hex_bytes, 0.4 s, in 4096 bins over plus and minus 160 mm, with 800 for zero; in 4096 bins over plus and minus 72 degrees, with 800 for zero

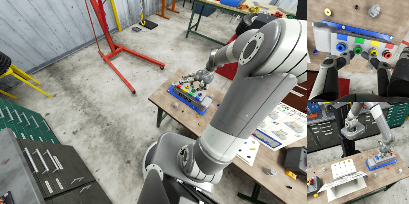R 332 642 487, -6 100 4, -84 -7 53, 19, tips 0 -22 176, 30 125 157, 0 20 178, -30 124 157. Base. Camera 820, 0 87 49, 100 0 0

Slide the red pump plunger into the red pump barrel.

96350C6BF800800800D9E800800800800800800800800800800800800800800800
